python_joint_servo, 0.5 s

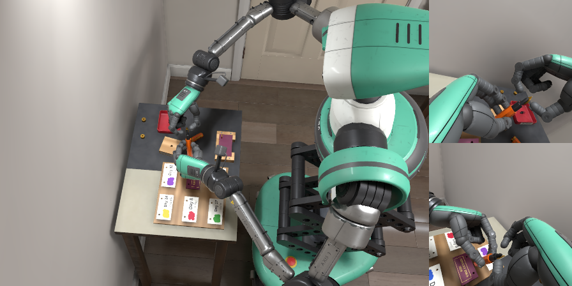R joints 84 53 -85 108 96 -32 8, 505 -25 851, -16 44 -88, 73 65 20, 12, tips 18 28 107, 18 65 108, 7 44 74, -10 40 66, -21 39 60. L joints 28 44 -45 121 18 -31 99, 497 0 821, 15 -87 -46, -98 -17 0, 10, tips 16 -31 126, 24 -57 126, 5 -56 126, -10 -43 57, -21 -39 54. Torso joints 181. Base. Camera 381 687 1988, 3 -52 -85, -99 -11 4
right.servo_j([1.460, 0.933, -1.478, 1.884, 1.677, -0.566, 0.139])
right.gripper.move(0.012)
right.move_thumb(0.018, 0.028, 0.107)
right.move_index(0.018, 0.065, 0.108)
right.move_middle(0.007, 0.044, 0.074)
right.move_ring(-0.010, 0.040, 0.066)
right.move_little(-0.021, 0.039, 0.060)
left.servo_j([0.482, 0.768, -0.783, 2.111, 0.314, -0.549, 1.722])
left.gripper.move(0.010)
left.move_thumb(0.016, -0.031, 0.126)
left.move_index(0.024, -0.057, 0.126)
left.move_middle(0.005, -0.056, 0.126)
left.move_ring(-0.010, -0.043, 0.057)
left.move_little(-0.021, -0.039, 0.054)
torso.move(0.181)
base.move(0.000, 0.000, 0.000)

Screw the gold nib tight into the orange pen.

right.servo_j([1.189, 0.674, -1.066, 1.471, 2.166, -1.140, -1.145])
right.gripper.move(0.011)
right.move_index(0.018, 0.066, 0.108)
right.move_middle(0.007, 0.044, 0.073)
right.move_ring(-0.010, 0.041, 0.066)
right.move_little(-0.021, 0.039, 0.059)
left.servo_j([0.480, 0.768, -0.784, 2.108, 0.313, -0.546, 1.721])
left.gripper.move(0.000)
left.move_thumb(0.017, -0.056, 0.117)
left.move_index(0.021, -0.047, 0.122)
left.move_middle(0.005, -0.044, 0.119)
left.move_ring(-0.010, -0.042, 0.057)
torso.move(0.182)
